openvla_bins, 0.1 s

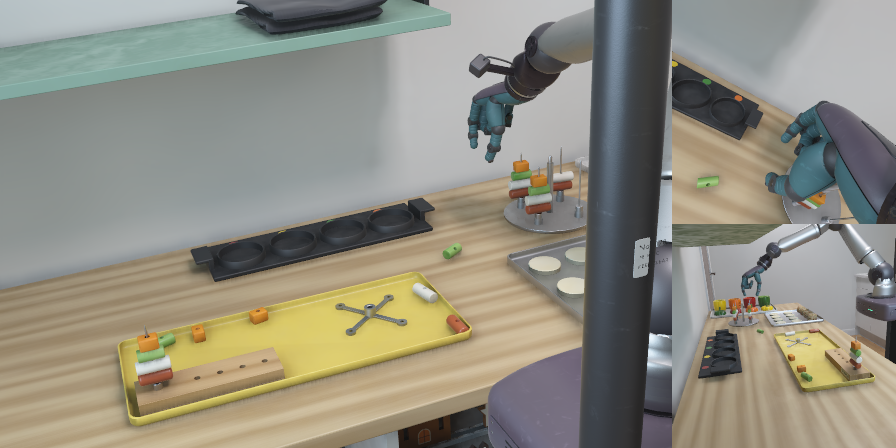R 250 -131 1439, -11 89 44, -31 -45 83, 27, tips 15 18 125, 15 76 126, 6 44 74, -10 41 66, -21 39 59. Base. Camera 1498, -9 -91 -41

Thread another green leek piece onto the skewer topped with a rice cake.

126 132 127 128 141 133 71 128 128 128 128 128 128 128 128 128 128 128 128 128 128 128 128 128 128
